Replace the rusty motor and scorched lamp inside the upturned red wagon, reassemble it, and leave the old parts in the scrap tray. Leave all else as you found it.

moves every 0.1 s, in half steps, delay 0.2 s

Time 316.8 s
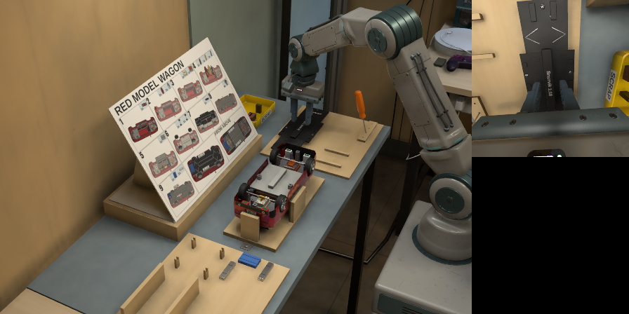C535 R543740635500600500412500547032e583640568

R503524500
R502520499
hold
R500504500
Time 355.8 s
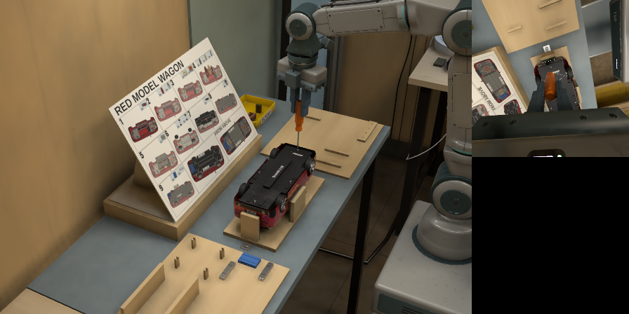C535 R535697578500600500580500440017e613624537

R480500478502386499500
R478500479502382499500
R478498479500382500500
R480500478500382500500
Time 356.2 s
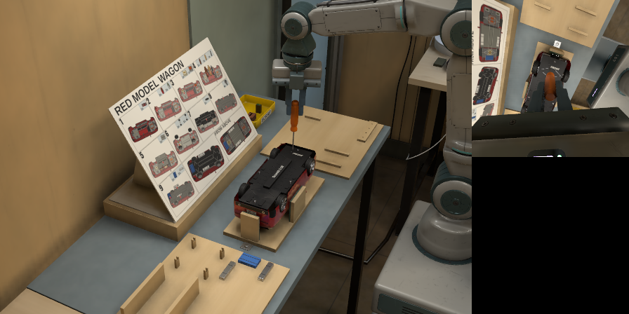C535 R531696574500600500599500513017e611625537

R480500478502382499500
R480500478502382499500
R478500479502382499500
R478500479500382500500
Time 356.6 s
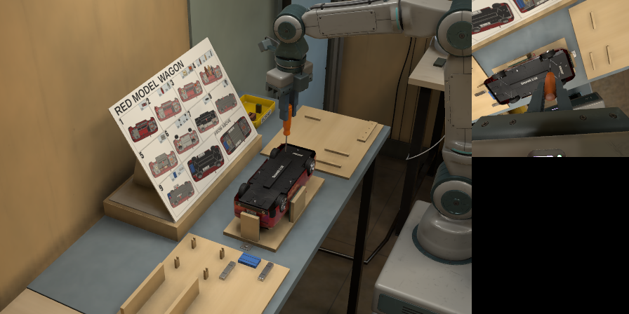C535 R527696569500600500555500584017e609625538

R478500479500382500500
R478500479502382499500
R478498479503380500500
R478498479501380502500
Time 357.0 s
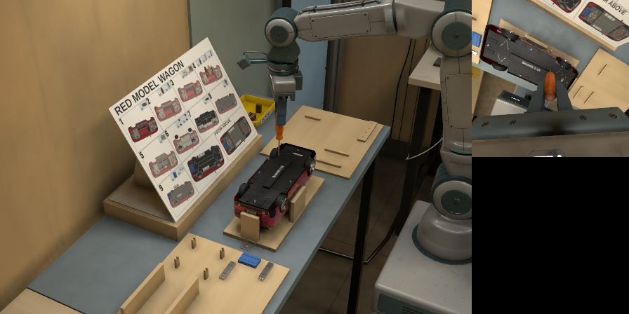C535 R522696565500600500472500596017e606626538

R478500479500382500500
R478500479502382499500
R478500479502382499500
R478500479500382500500
